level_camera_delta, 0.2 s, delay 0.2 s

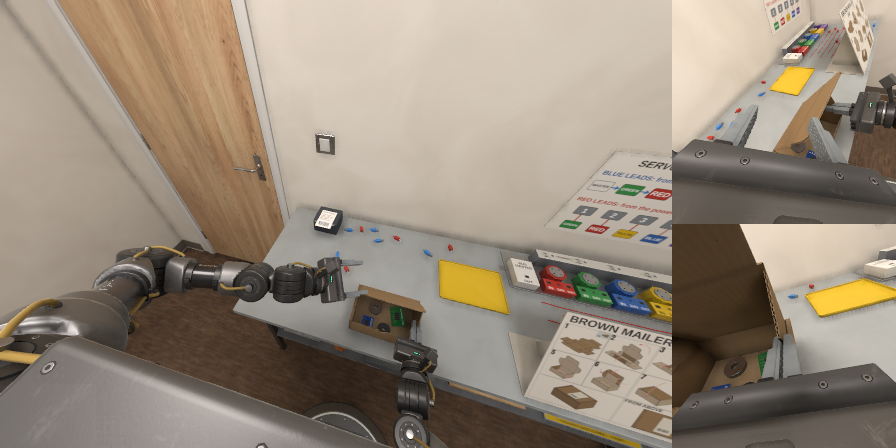R 258 743 271, 32 23 92, 94 1 -33, 2. L 70 561 337, 87 39 31, 13 43 -90, 70. Base. Camera 1641, 0 71 70, 100 0 0

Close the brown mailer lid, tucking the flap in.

R501502500498500500498 L568522502505527544500 B500500500
